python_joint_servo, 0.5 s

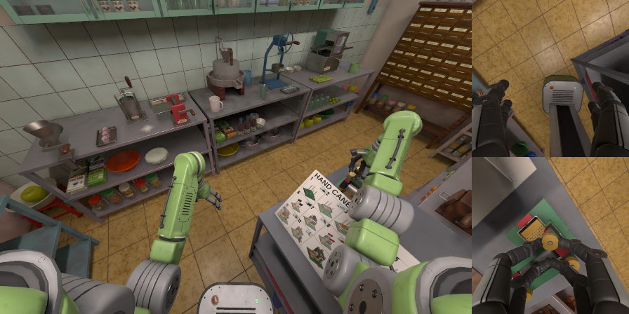R joints 35 32 58 23 60 -148 31, 531 -519 173, -1 0 -100, 99 -11 -1, 20, tips 19 -18 146, 18 18 145, -18 4 146, -18 -5 145. L joints -8 -35 90 59 116 152 -146, 435 148 88, 0 0 -100, 0 -100 0, 126, tips 18 74 147, 18 -74 147, -18 -74 147, -18 74 147. Torso joints 685. Base. Camera 114 -1 713, 69 1 -72, 1 -100 0
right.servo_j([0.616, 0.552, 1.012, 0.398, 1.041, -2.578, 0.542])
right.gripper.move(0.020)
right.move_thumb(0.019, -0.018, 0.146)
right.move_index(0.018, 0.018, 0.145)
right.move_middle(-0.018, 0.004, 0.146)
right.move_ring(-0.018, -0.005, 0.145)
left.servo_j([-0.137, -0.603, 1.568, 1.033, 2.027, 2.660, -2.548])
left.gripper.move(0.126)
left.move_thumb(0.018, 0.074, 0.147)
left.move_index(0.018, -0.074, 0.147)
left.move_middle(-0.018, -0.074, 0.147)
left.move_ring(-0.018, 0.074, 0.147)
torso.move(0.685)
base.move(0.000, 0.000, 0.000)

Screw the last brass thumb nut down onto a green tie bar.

right.servo_j([0.622, 0.497, 1.169, 0.256, 0.978, -2.491, 0.999])
right.gripper.move(0.004)
right.move_thumb(0.018, 0.015, 0.128)
right.move_index(0.018, -0.026, 0.117)
right.move_middle(-0.018, -0.038, 0.111)
right.move_ring(-0.018, 0.036, 0.112)
base.move(0.000, 0.000, 0.001)
